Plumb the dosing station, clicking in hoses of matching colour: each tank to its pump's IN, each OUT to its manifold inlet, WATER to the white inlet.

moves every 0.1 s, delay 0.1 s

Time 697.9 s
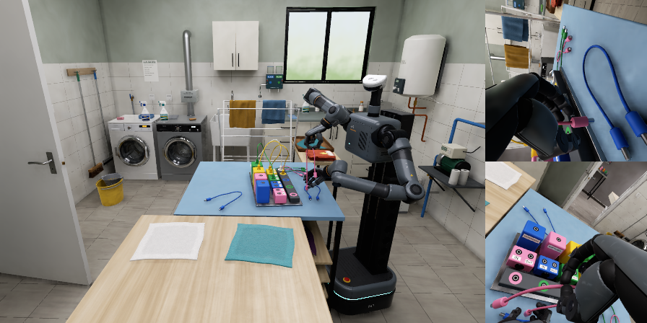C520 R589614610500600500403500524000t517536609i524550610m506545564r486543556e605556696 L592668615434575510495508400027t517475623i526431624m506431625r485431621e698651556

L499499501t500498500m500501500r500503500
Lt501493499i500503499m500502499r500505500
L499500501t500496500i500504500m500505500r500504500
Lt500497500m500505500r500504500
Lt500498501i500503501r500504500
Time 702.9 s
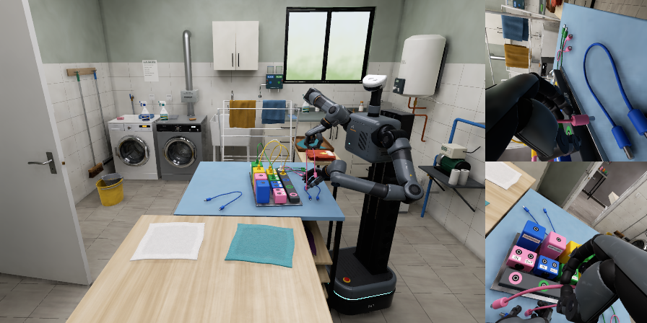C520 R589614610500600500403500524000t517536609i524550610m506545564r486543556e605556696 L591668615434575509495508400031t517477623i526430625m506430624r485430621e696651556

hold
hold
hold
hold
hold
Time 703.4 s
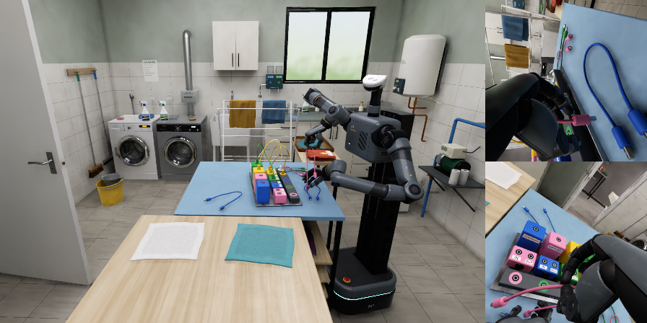C520 R589614610500600500403500524000t517536609i524550610m506545564r486543556e605556696 L591668615434575509495508400031t517477623i526430625m506430624r485430621e696651556

hold
hold
hold
hold
hold
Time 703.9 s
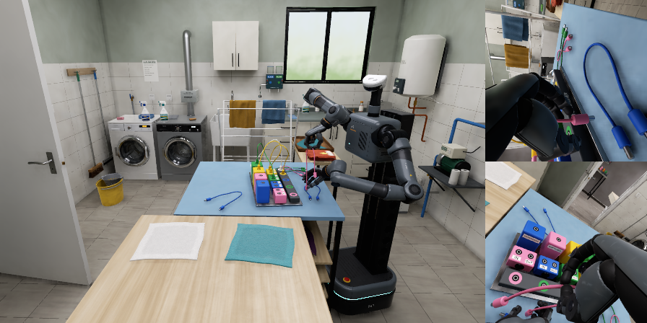C520 R589614610500600500403500524000t517536609i524550610m506545564r486543556e605556696 L591668615434575509495508400031t517477623i526430625m506430624r485430621e696651556

L498499503t500499500i500501500r500502500
L496499505t500494499i500504499m500501499
L497499504t500498500i500502500m500502500
Lt500495499i500503499m500501500
Lt501490498i500506499m500503500
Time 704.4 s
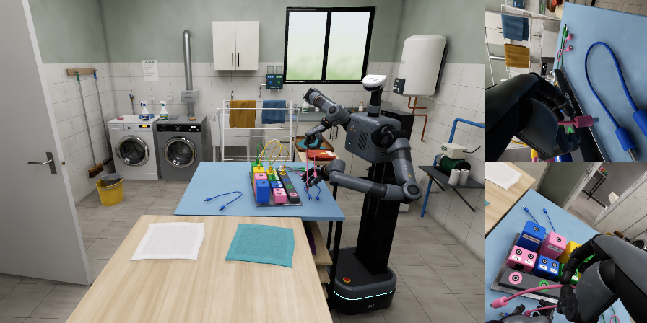C520 R589614610500600500403500524000t517536609i524550610m506545564r486543556e605556696 L590668616434575509495508400026t517474623i525433624m506430624r486432621e695652557

Lt500498500i500502500m500504500r500503500
Lt500500501i500502501m500504500r500506500
Lt499501502i500502501m500504501
Li500504500m500504500r501506500
Lt500496500i500505500m500505500r501506500
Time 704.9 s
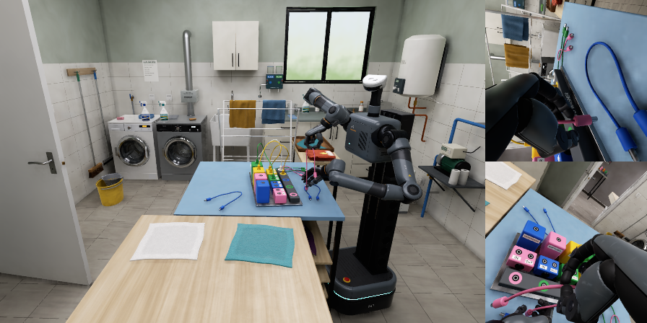C520 R589614610500600500403500524000t517536609i524550610m506545564r486543556e605556696 L590668616434575509495508400018t517470623i525436625m506435624r486437621e695652557

Lt500495500i500505500m500505500r501506500
Lt500495500i500505500m500505500r501506500
Lt500495500i499505500m500505500r501506500
Lt500495500i500505500m500505500
Lt500495500i499505500m500505500r500505499
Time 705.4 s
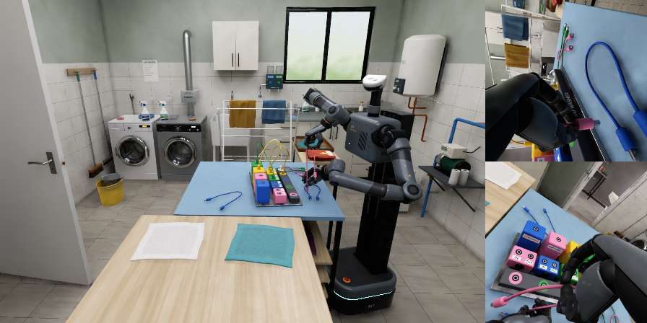C520 R589614610500600500403500524000t517536609i524550610m506545564r486543556e605556696 L590668616434575509495508400004t517464624i524444625m506443625r487445621e695652557

Lt500494500i499506500m500505500r500505499
Lt500493500i499507499m500505500
Lt500491499m500506500
Lt501488496i499508497m500503498r500501500
Lt502480493i499513495m500506497
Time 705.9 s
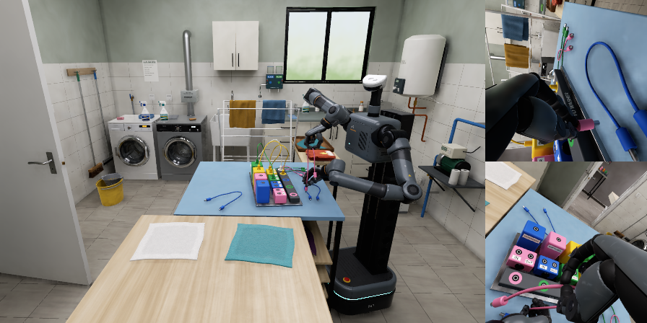C520 R589614610500600500403500524000t517536609i524550610m506545564r486543556e605556696 L590668616434575509495508400000t516463626i524447626m506449626r487452621e695652557

Lt502478493i499514495
Lt501483495i499510496m500504498
Lm500504498
hold
hold
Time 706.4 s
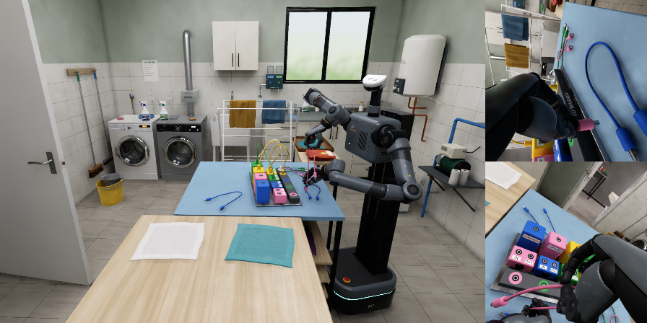C520 R589614610500600500403500524000t517536609i524550610m506545564r486543556e605556696 L590668616434575509495508400000t517462625i524447626m506449625r487452621e695652557

R499495500500500501500t501508496i499492495 L499494500
R496488499500500502500i499493495 L497486501500500499500
R490480500501500504500 L492476503501500499500
R483474501501500506500 L485468505502500498500
R474474502500500507500 L476467507502500498500
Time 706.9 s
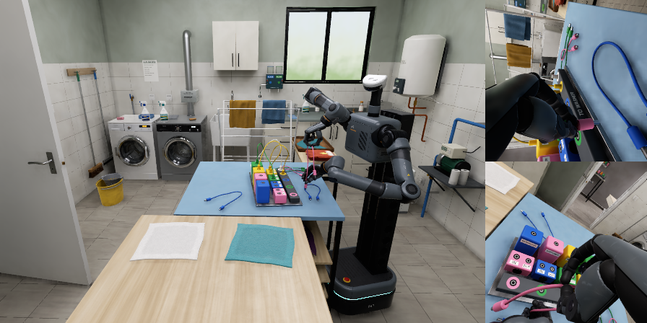C520 R587610610497600500403497524000t517536609i524550610m506545564r486543556e606555696 L588662617435575510496509401000t517462625i524446626m506449625r487452621e691650555

R466479502500500507500e503494503 L468471508502500498500
R459485502500500508500t501507496 L461476507502500498500
R454489501500500509500t501508496 L456480506e453491512
R451493499500500509500 L453483505t502482494i499513496e454490515
R450494498500500509500t501509495i499492494 L452485505500499500500t502480493i499514495m500505497e456487516
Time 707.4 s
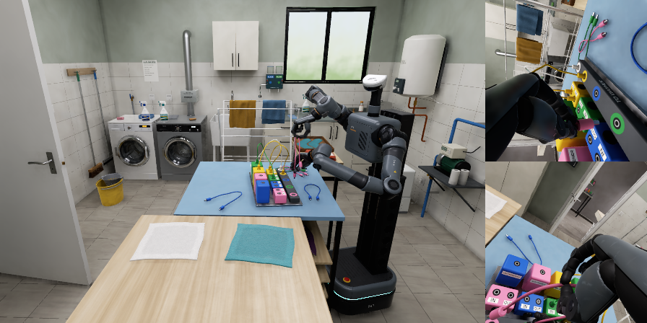C520 R567599610483598501404483524000t517536608i524550609m506545564r486543556e607553697 L570648620438577512496512401000t517462625i524446626m506449625r487452621e667645557

R450495499500500509500t501510495i499491494 L453486504t502478492i499515494m500506497
R451495500500500509500t501512494i499490493 L453488504t502476491i499515494
R453494502500500509500t502513493i499489492e498508492 L453490504t503474490i499516494m500507497
R454494503500499509500t502514493i499488491e498508492 L453492503t503473489i499517493m500507496
R456496503500499508500e497511492 L456495502
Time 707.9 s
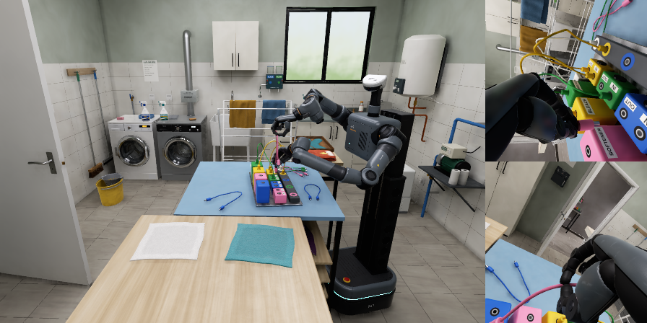C520 R540596610467595501408468524000t517536608i524550609m506545564r486543556e606558692 L543641622438578511497512401000t517462625i524447626m506450625r487452621e644636567

R461500502500500507500e496514491 L460499502
R472503502500500506500e496511492 L470503501
R483505500500500504500e499507496 L482504500m500506497
R493503500t502512494i499489493 L493503499t502476491i499514494m500505497
Rt501508496i499493495m500500499 Lt502482494i499511496m500503498
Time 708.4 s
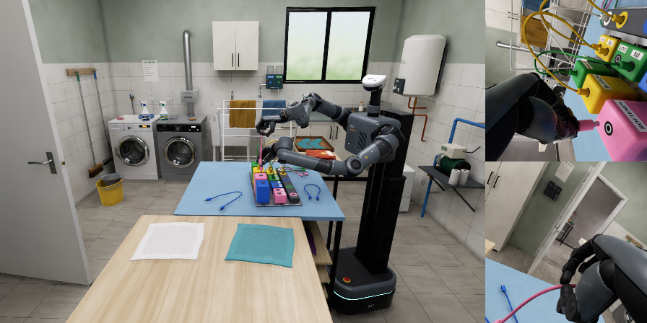C520 R521596611457590502412458524000t517536608i524550609m506545564r486543556e604563688 L525641623438578511496512401000t517462625i524448625m506451625r487452621e631627577

Rt501507497 Lt501484495i499510496
hold
hold
Rt501507496
Lt501482495
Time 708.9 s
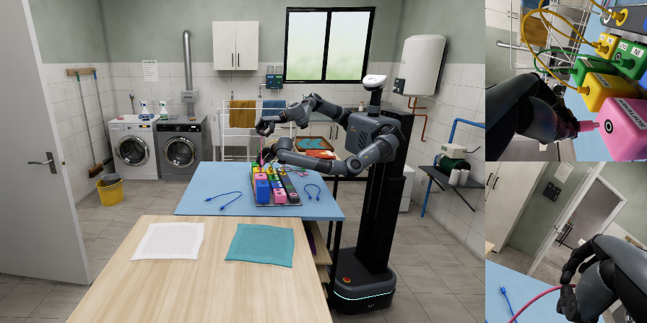C520 R521596611457590502413458524000t517536609i524550610m506545563r486543556e604564688 L524641623438577511497512401000t517463625i524449625m506450625r487452621e631627577

Rm500500501
Lt502482494i499510496
Ri500494496 Lt502481494m500504498
hold
hold
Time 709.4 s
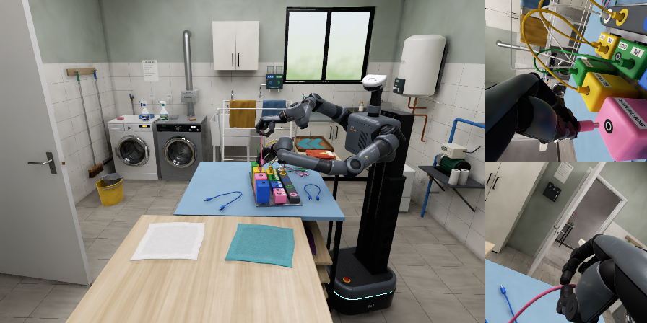C520 R521596611457590502413458524000t517536608i524550609m506545564r486543556e604564688 L524641623438577511497512401000t516463625i524449625m506450625r487452621e631627577

hold
Lt502480493i499511496m500504498
Lt502479493
hold
hold
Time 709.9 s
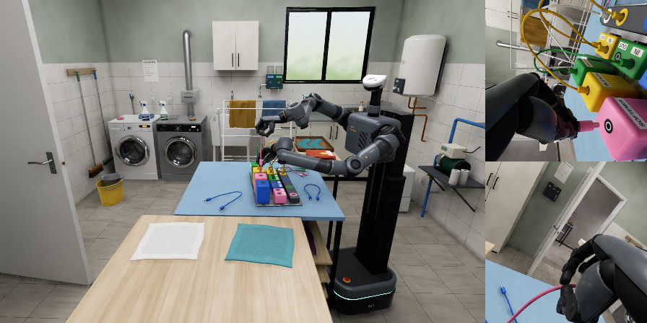C520 R521596611457590502413458524000t517536608i524550609m506545564r486543556e604564688 L524641623438577511497512401000t516463625i524449625m506450625r487452621e631627577

L501502499t502478493m500505498
L502505497
L503506496t502477492i499512495
L502505497i499513495
L501505499
